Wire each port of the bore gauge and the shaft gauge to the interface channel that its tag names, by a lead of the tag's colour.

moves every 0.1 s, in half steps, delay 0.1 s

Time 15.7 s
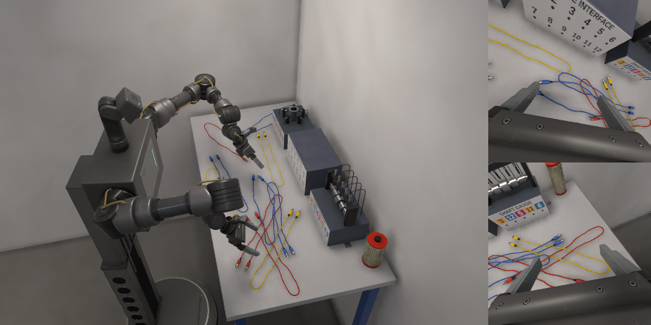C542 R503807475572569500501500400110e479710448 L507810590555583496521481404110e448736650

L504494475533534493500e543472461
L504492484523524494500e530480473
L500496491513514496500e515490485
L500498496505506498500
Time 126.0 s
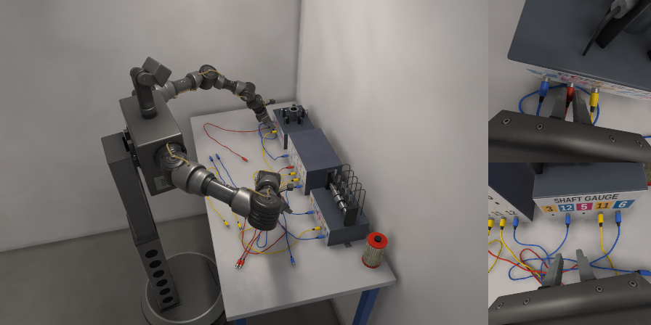C542 R538821527550584522541500409026e509737453 L529839701545589510521501402013e442747693

hold
hold
R502500501 L517498502499500502500
L533498506498500504500
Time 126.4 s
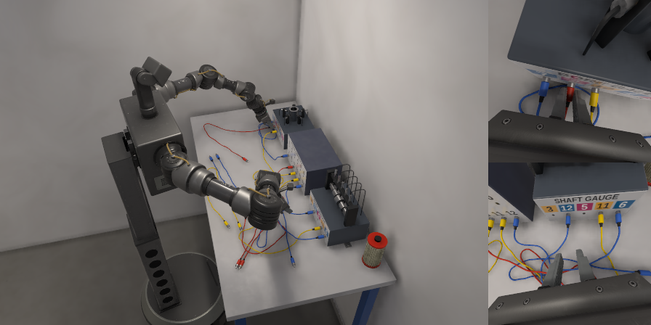C542 R538821527550584522541500409026e510737454 L529839701545589510521500402013e443748692

L538498509499500506500
R506504501 L541498508500500504500
L538498509502500496500
L534500509503500486500
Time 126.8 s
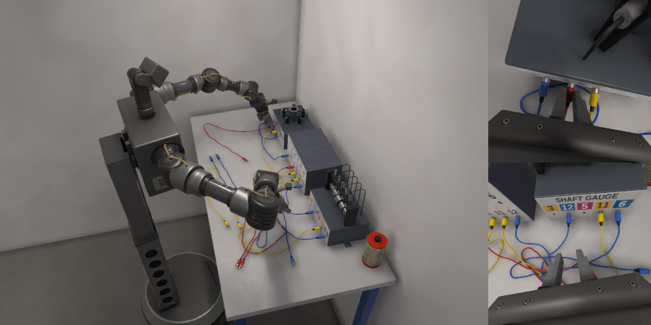C542 R537820527550584523541500409026e510737454 L529839702538592508521500402013e448749685

R508506502 L519500503505500482500
R508506502 L501498498
L499498497
R504502500 L499498497498500495500
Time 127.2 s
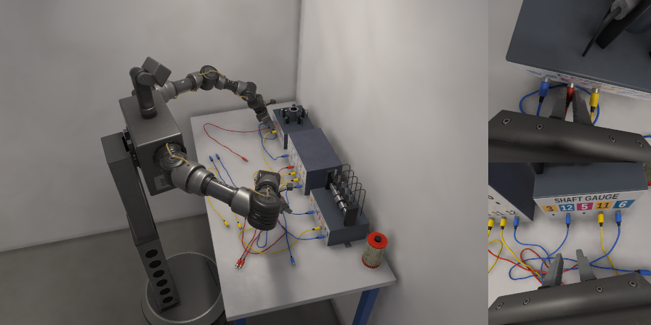C542 R538821527550584522541500409026e509737453 L529839702544589510521501402013e443747692

hold
R498498499 L501496498
hold
R499500502 L503498499
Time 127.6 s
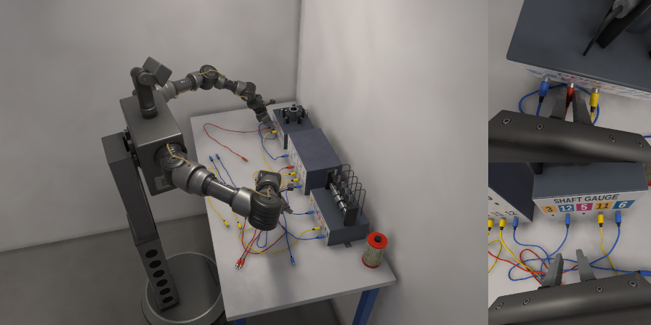C542 R538821527550584522541500409026e509737454 L529839701545589510521500402013e443748692

L517498502501496494500
L532500503502494492500
R501500498 L537500506502502492500
L539500511502510492500
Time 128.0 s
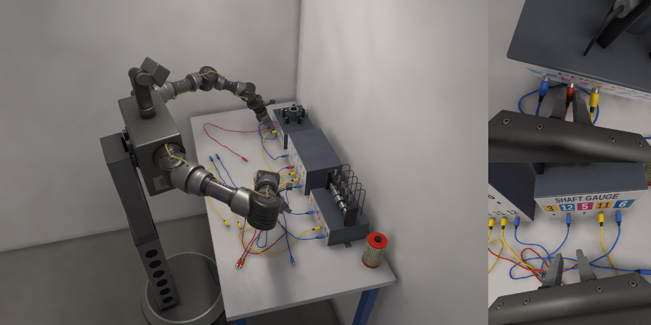C542 R536820527550584523541500409026e510737454 L529839701545589510522500402013e444749690

R512506504 L537500510502506492500
R512508504 L536500505502498492500
R511506501 L520500501503494495500
L501500498502496496500
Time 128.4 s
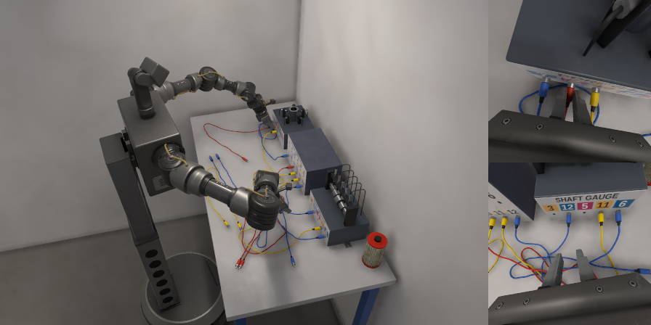C542 R537821527550584523541500409026e509737454 L529839702544589509521500402013e444749690

L499500497
R502502501 L499498497
R497500501
hold
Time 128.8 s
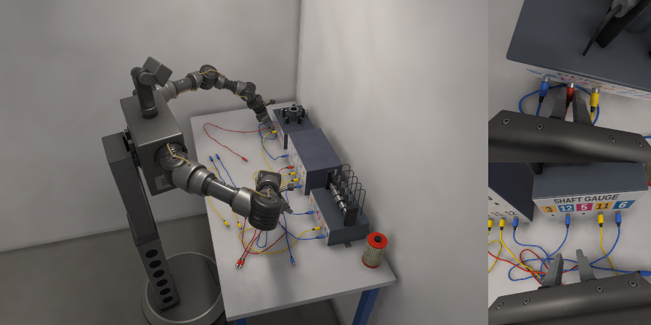C542 R538821527550584522541500409026e509737453 L529839701545589510521501402013e443748692

R499500502500498500500 L499498497499500497513
R492502503500494500500
R479506505500486500500
R461510505499476502500 L495490497
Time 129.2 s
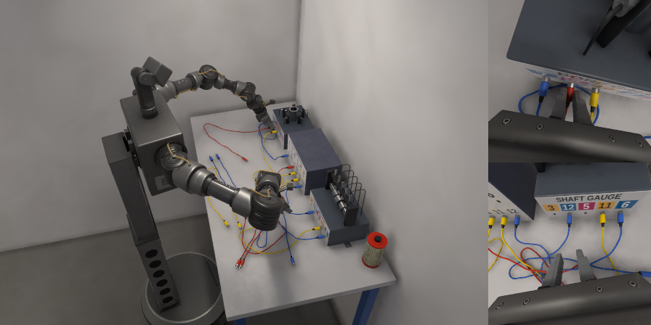C542 R536822528548584525545500411026e509738453 L529839701545589510521500402013e442748693

R449514507499468502500 L488478496
R439516509498464504500 L475462492
R437518508498462504500 L460456490
R436518510498460504500 L438466488
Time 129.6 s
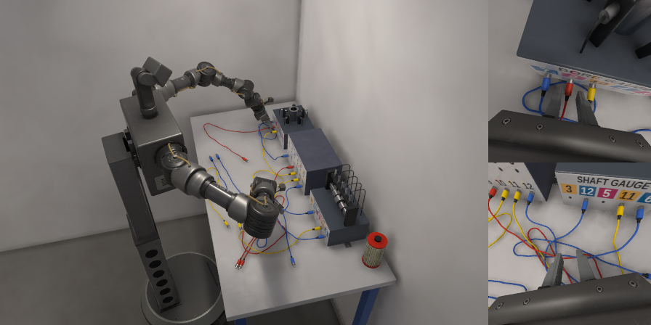C542 R525825530539585534566500425026e505741447 L524833700546588510521500402026e437743698

R440518511498462504500e486508484 L422478486
R439518513496460503500 L407488483
R438518511497460501500 L400494479e426478547
R436520510497462501500 L400496479e427486541
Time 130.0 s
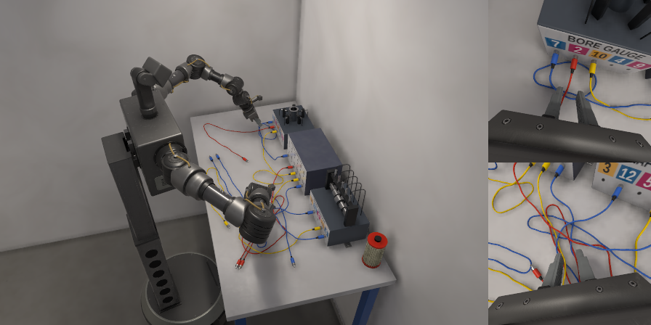C542 R512829532527587542585499447026e502743444 L506830697546588510521500402026e423738708

R437518508498462504500 L405494480e430490535
R440518507496460503500 L427496484
R442518508497460501500 L453498491
R441520510497462501500 L478504495
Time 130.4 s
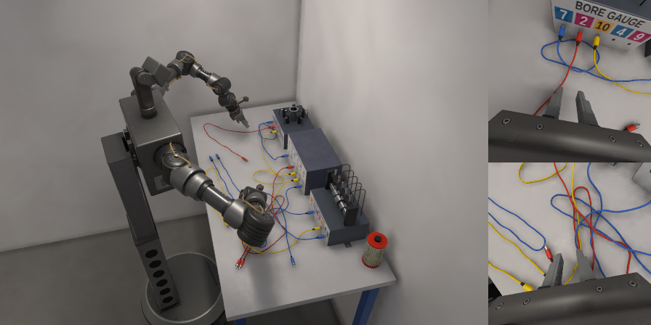C542 R499833534514588546596499472026e502746445 L490829693546588510521500402026e411737713

R443518509496464503500 L494502499
R457514505497472501500
R470510502497482501500
R484506501499490502500
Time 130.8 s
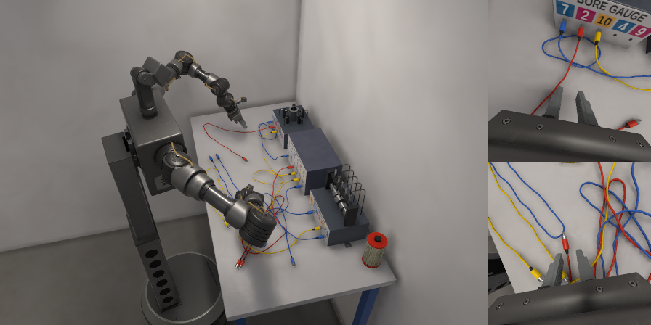C542 R490836535504589545600500492026e503749447 L490829693546588510521500402026e410737714

hold
R500500500500500500500
hold
hold
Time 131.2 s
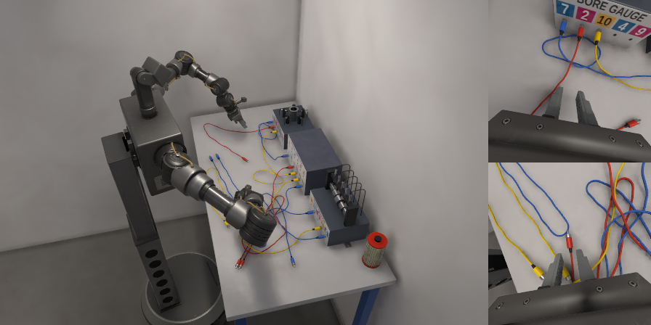C542 R489836535503589545600500494026e503749447 L490829693546588510521500402026e410737714

R502508510500502500500
R501518519500506500500
R502530530500508500500
R504536536500508500500
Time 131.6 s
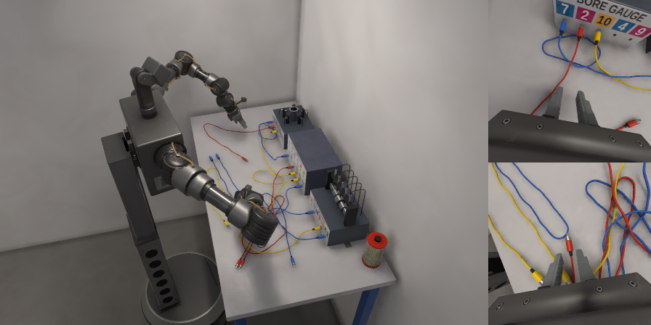C542 R489840538504589545600500491026e506752451 L489829693546588510521500402026e410737714

R503536529500506500500e518528534
R501532516500504500500e509522521
R500524504e502516505
R498514499e498510499
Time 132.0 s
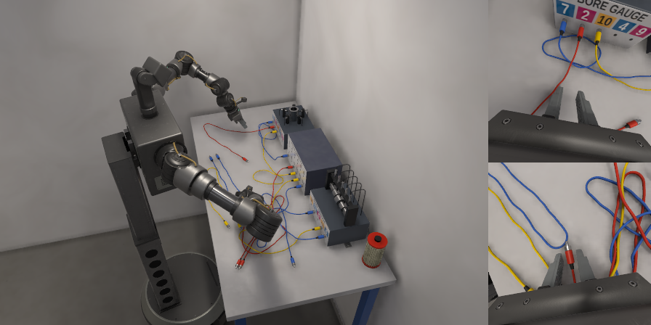C542 R490847543505589545599500488026e508758457 L490829693546588510521500402026e410737714

R499506497e498504499
hold
hold
R500500500500500500474
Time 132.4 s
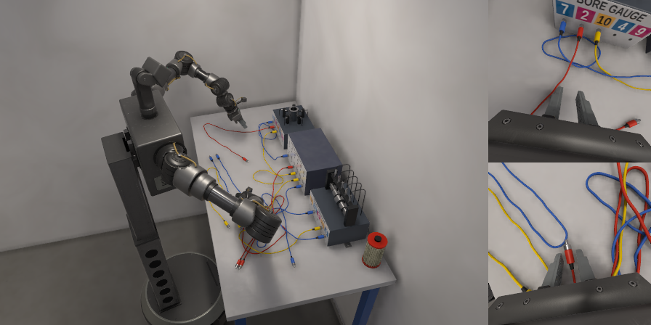C542 R490848542505589545599500488026e508758457 L490829693546588510521500402026e410737714

hold
hold
hold
hold
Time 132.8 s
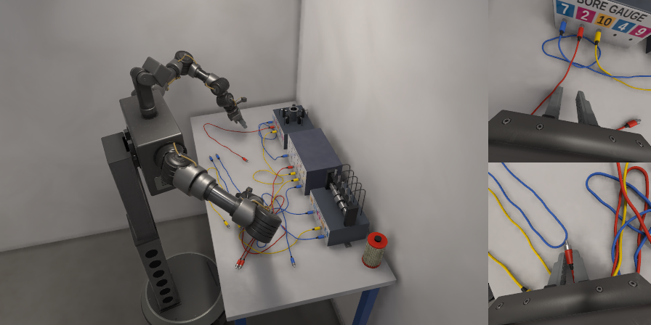C542 R490848542505589545599500488013e508758457 L490829693546588510521500402026e410737714

hold
R499498502
R500490500500502500500
R502478501500504500500
R504466502496510500500
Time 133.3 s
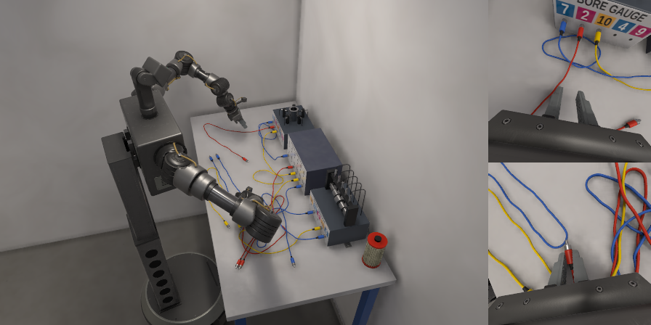C542 R490846542506589545599500487013e508758457 L490829693546588510521500402026e410737714

R504456505490518502500
R510456507487526504500 L500500500
R514460507484532505500
R514472507484534505500e553438606
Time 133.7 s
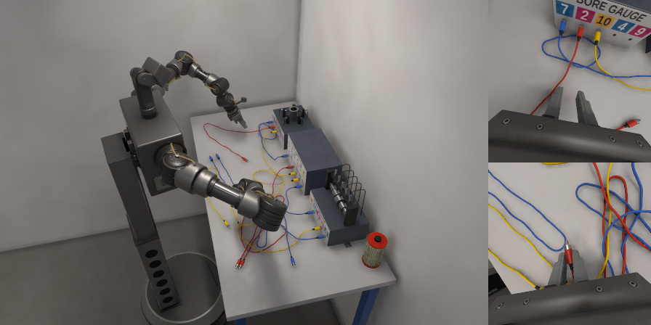C542 R491838543510592538596501473013e514751463 L490829693546588510521500402026e410737714

R513482505483536507500e545438613
R513488505484538505500e536452609
R512492506487536504500e525464594
R513494509492538503500e517470579
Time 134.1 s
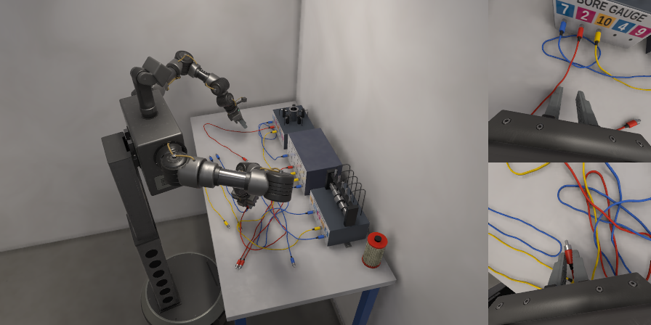C542 R494834545514596525586500449013e523740484 L490829693546588510521500402026e410737714

R514494507496540503500e510472564
R515492510499540502500e507474556
R513494509500540500500
R514490512500538500500e503490542
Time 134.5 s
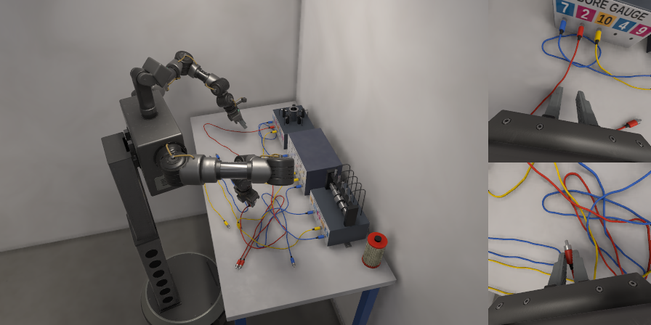C542 R497832547519597517566500425013e525733501 L490829693546588510521500402026e410737714

R513494509500538500500e504500536
R513494509500540500500e501494541
R513494509500540500500
R512492511500540500500
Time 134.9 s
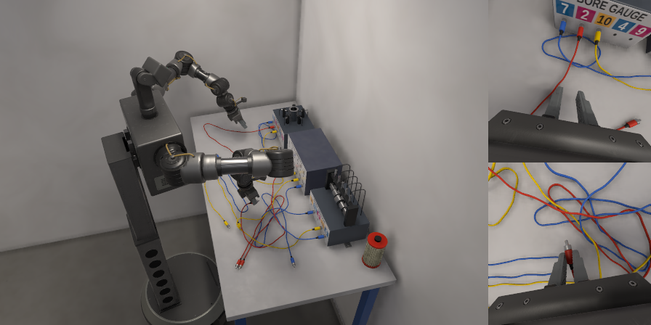C542 R500831549523597511542500409013e525731509 L490829693546588510521500402026e410737714

R511492508498540499500
R513492509499540497500
R513492509500538496500
R513492509502536492500e490480558
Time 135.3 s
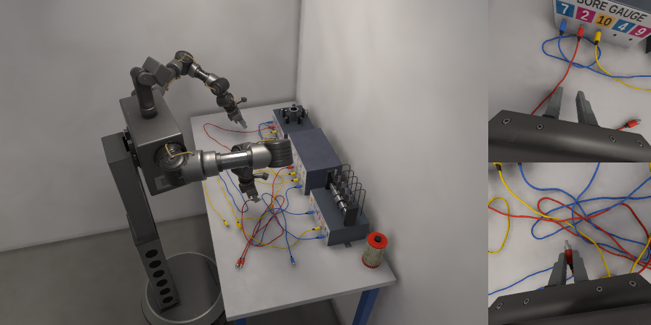C542 R503829551527596504515500401013e524728518 L490829693546588510521500402026e410737714

R514492507500536487500e486476570
R514492507499536484500e482478578
R514492507499536484500e477484578
R513490509498534483500e475480577
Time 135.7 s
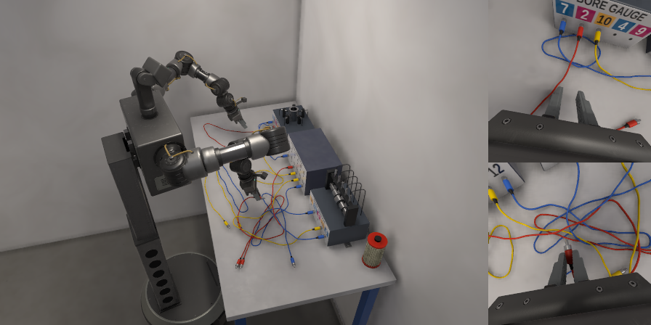C542 R506828553536593496489500401013e521724533 L490829693546588510521500402026e410737714

R512492506497534485500e469486576
R511494506498526487500e473486560
R508496502497518492500e479488541
Re490490520
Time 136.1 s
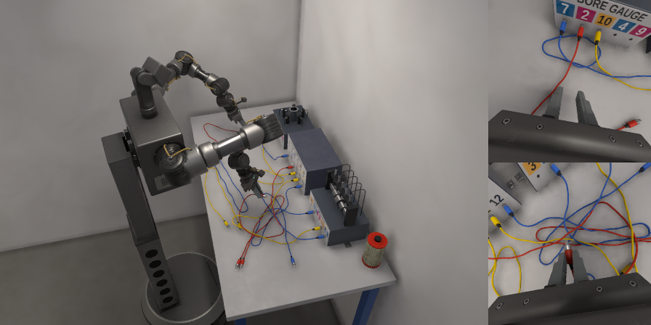C542 R508827554543589486470500405013e515721546 L490829693546588510521500402026e410737714

hold
hold
hold
hold
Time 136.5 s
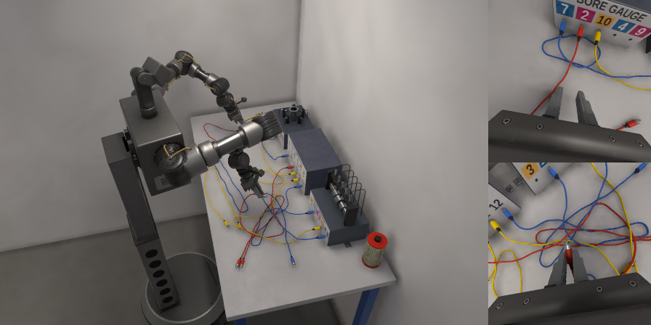C542 R508827553543589486469499405013e515720546 L490829693546588510521500402026e410737714

B500500501
B500500508
B500500521
R499500502 L497500501 B500500536
L495500504 B500500550
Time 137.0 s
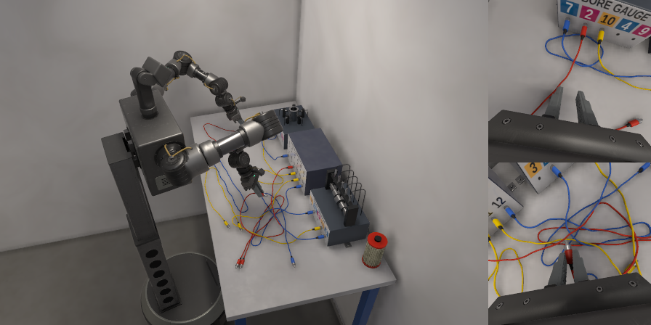C542 R509827558544589488473500404013e515720553 L485829696545588512525500403026e402737715

B500500560
R495498504501500498500 L495500504 B500500570
B500500574
B500500576
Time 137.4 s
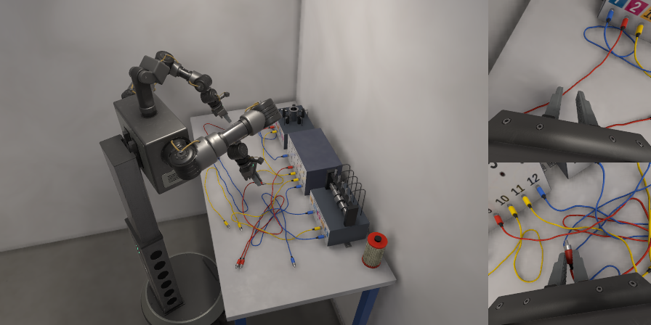C542 R507827577545589494488500401013e515720571 L462829710543588518540500408026e380737715

L499498497 B500500573
B500500569
B500500562
B500500550
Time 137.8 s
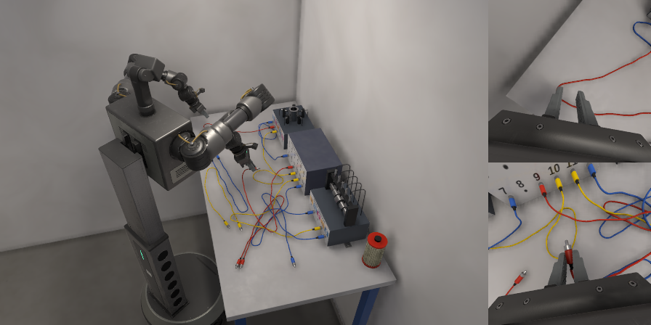C542 R499827605546589505512500401013e507721603 L423829723538588528560500420026e340737708

R503500499 B500500538
R504500497 L504500497 B500500523
L506500497
R505500496 L508498497
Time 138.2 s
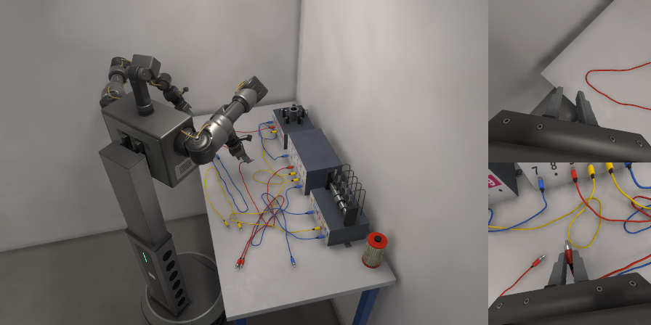C542 R493826615545589510522500402013e503721612 L407829726535588532568500426026e328737704

hold
hold
hold
hold
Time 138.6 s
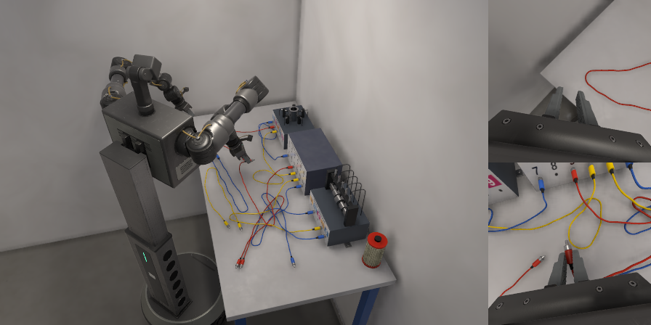C542 R495827615545589510521500402013e503720612 L408829726535588532567500426026e329737704

hold
hold
R510504514
R521510533
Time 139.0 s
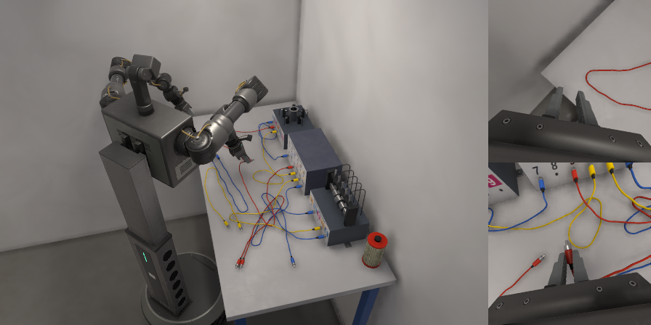C542 R494827615545589510522500402013e504721611 L408829726535588532567500426026e329737704

R536516561
R545520582
R554524596
R556524597e519534490
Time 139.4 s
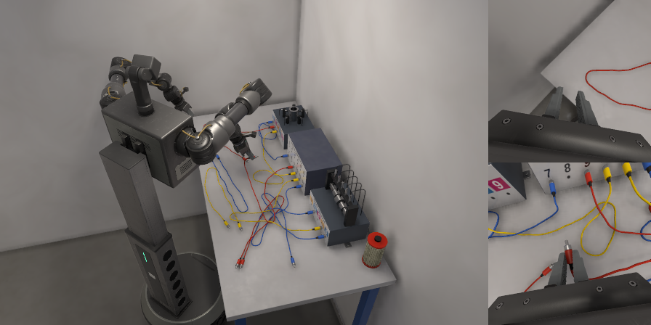C542 R501829626545589509521500402013e508723609 L408829726535588532567500426026e329737704

R555524598502500501500e511542497
R554524596e504546502
R556524597e495550509
R553522593
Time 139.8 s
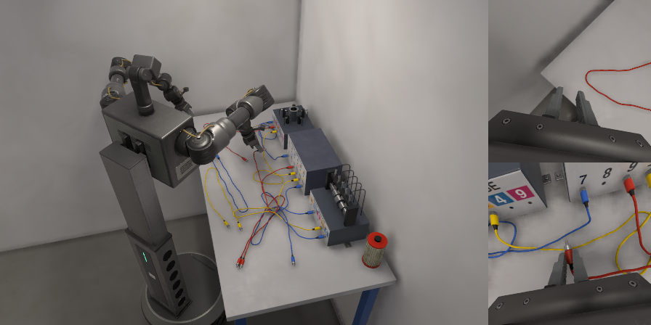C542 R514835649544589509521499402013e510733609 L408829726535588532567500426026e329737704

R540518575e486548510
R525512551e486540510
R512506524
hold
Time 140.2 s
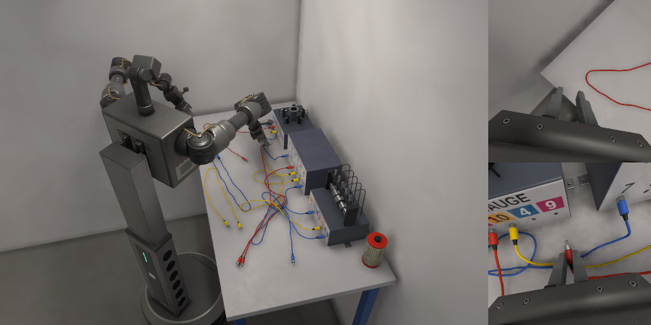C542 R521839663544589509521500402013e507740611 L408829726535588532567500426026e329737704

hold
R499500497500502500500
R500500500
hold
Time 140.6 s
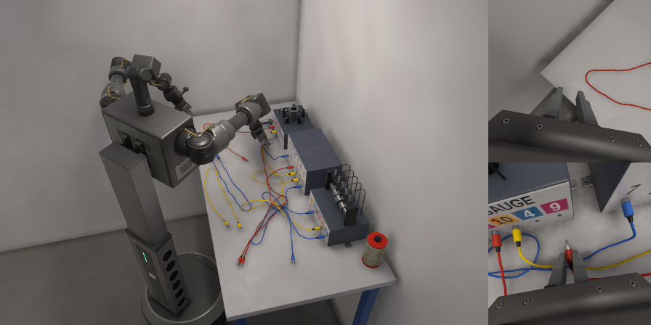C542 R521839663544589509521500402013e507740611 L408829726535588532567500426026e329737704

hold
hold
R521500507501500498500
R542500515502500496500e505514496
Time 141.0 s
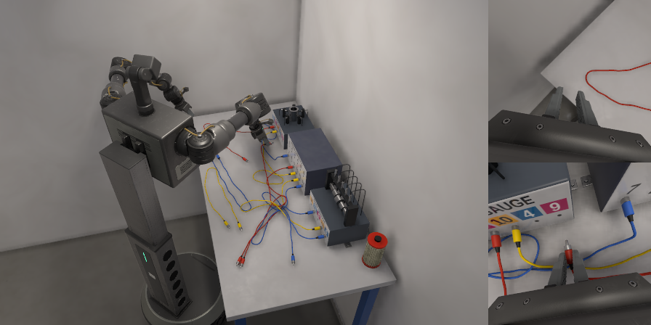C542 R522839663545589509521500402013e507741611 L408829726535588532567500426026e329737704

R552500516e508518493
R552500513501500498500e509516491
R541500508
R527500505
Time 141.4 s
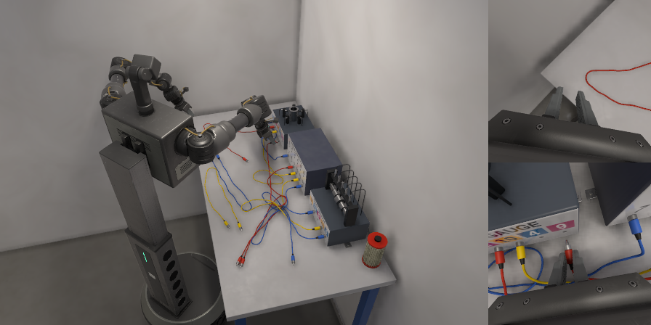C542 R531839666546588510520500402013e508743610 L408829726535588532567500426026e329737704

R521498504
R524500506501500498500
R538500509503500495500
R549500510
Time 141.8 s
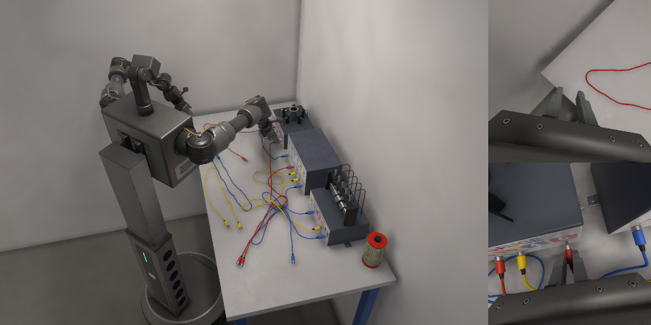C542 R535839667545589509521500402013e508745609 L407829726535588532567500426026e329737704

R549500510
R543500509
R518500505501500494500e505506496
R500500500502500496500
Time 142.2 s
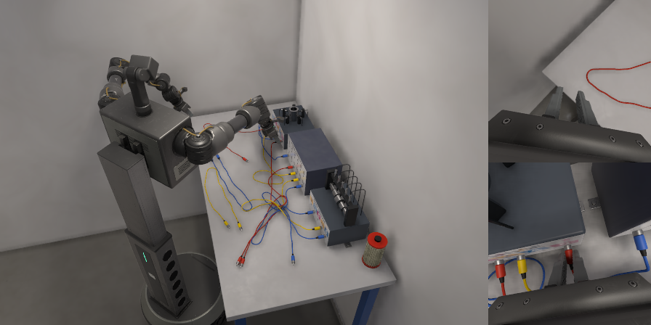C542 R536839667545589509521500402013e508746609 L407828725535588532568500426026e329737704

R496500500
hold
hold
hold
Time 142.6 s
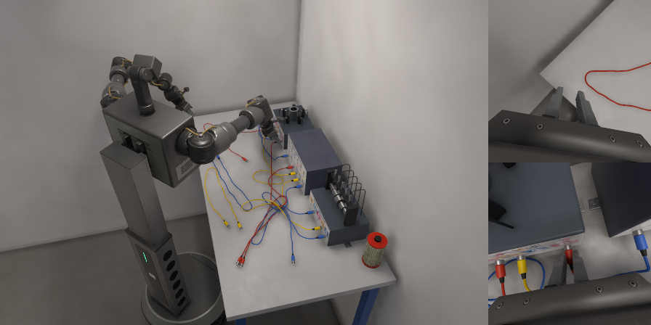C542 R536839667545589510521500402013e509746608 L409829726535588532567500426026e329737704

R496498500500500500513 L495500493500494500500
L493500483500486500500
R492490498 L491500470500476500500
R491478495 L485500460500466500500
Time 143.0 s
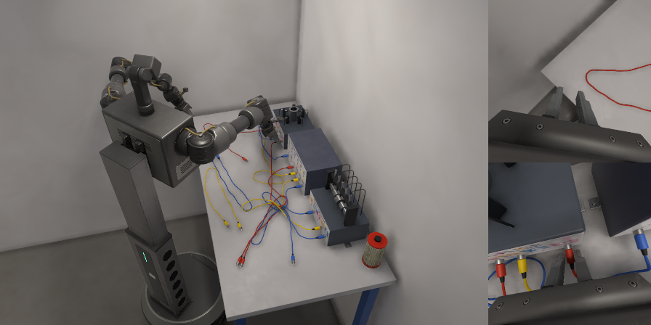C542 R536839667545589510521500402026e509745608 L407829724532588534572500431026e330737704

R479466493 L482498457500462500500
R460462490 L483500455500460500500
R437466487 L482500452499460502500
R419476482 L480502451499460502500
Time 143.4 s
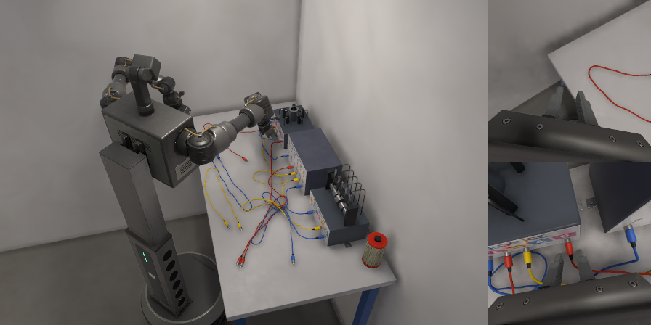C542 R530832665546588510521501402026e511740608 L404829715522588541588499453026e338737705

R406484480e473474522 L481500454499460502500e579488500
R408490481e462466530 L481500454500460500500e590476500
R425496483e463470528 L479500453500460500500e603462493
R449498489e473482517 L480500451499460502500e609458485
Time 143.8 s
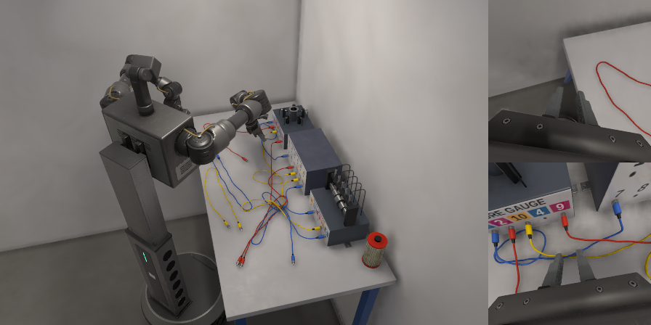C542 R511829662546588511521501402026e505734612 L400829705510588546598499479026e355733705

R476500494 L480500451499460502500e614456476
R495500497 L480500451499460502500e602466472
L480500451499458502500e602470465
L480500451499458502500e587478467
